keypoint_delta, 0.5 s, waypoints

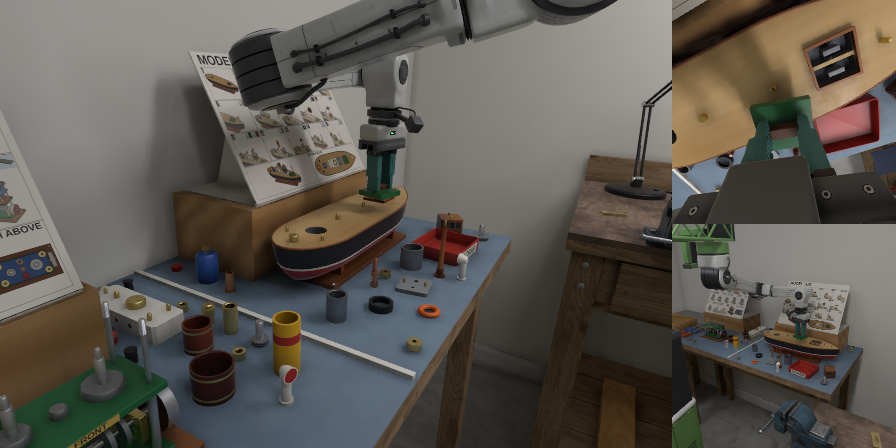R 100 217 917, 0 100 0, 69 0 72, 31. Base. Camera 376, 1 32 95, 100 -3 0

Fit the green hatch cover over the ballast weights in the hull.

R510512585512500501488500503 B500500500
